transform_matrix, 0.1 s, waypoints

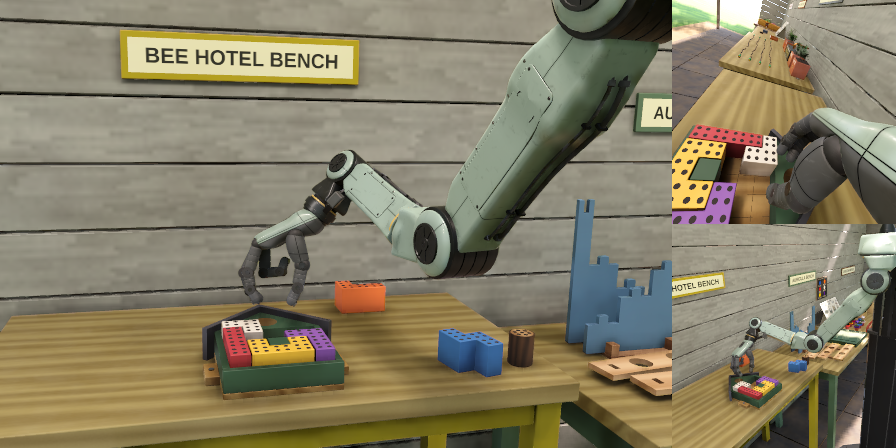R 522 -443 114, 2 23 -97, 100 -2 1, 45, tips 19 24 149, 31 89 150, 8 88 150, -13 49 80. Base. Camera 283 715 460, 11 -98 -18, -99 -11 2
matrix: 0.021 1.000 0.015 0.522 0.972 -0.024 0.234 -0.443 0.235 0.010 -0.972 0.114; gripper: 0.045; thumb: 0.019 0.024 0.149; index: 0.031 0.089 0.150; middle: 0.008 0.088 0.150; ring: -0.013 0.049 0.080
base: 0.000 0.000 0.000

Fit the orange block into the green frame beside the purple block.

matrix: 0.228 0.972 0.057 0.496 0.950 -0.235 0.204 -0.498 0.212 0.008 -0.977 0.114; middle: 0.009 0.088 0.150; ring: -0.013 0.049 0.079
